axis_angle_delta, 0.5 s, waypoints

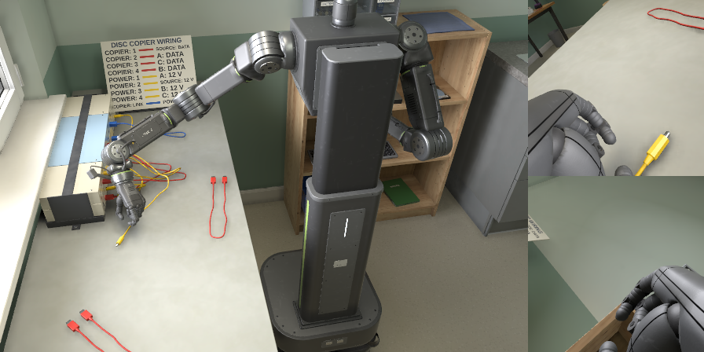R 334 -105 936, 83 27 -49, 37 40 84, 13, tips 14 21 90, 14 57 91, 6 37 62, -9 34 55, -18 32 51. L -120 661 841, -22 26 -94, 77 64 0, 13, tips 14 -21 91, 14 -58 91, 6 -37 62, -9 -34 56, -18 -33 50. Base. Camera -1161 466 1783, 77 -16 -62, -19 -98 1

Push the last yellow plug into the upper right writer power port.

right position: 0.0 0.0 0.0; gripper: 1.3; index: 0.0 0.0 0.0; middle: 0.0 0.0 0.0; ring: 0.0 0.0 0.0; little: 0.0 0.0 0.0
left position: -0.9 0.7 -2.0; rotation: -0.19 -0.25 0.95 2.4; gripper: 1.1; thumb: 0.0 -0.1 0.0; index: 0.0 0.1 0.0; middle: 0.0 0.0 -0.1; ring: 0.0 0.0 0.0; little: 0.1 0.0 0.0
base: 0.0 0.0 0.0
